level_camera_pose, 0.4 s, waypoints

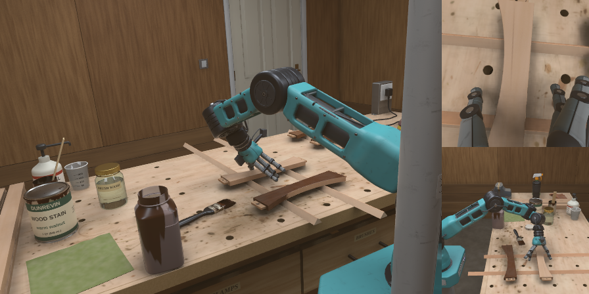R 102 428 1091, 46 85 27, 57 -5 -82, 106, tips 0 -62 123, 19 86 108, 0 62 124, -19 84 111. Camera 456, -3 29 96, 100 9 0
R525607523546585527557495418106t500500500i500500500m500500500r500500500

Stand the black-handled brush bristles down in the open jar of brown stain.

R525603521546585527558495418090t500510499m500488499r500503498
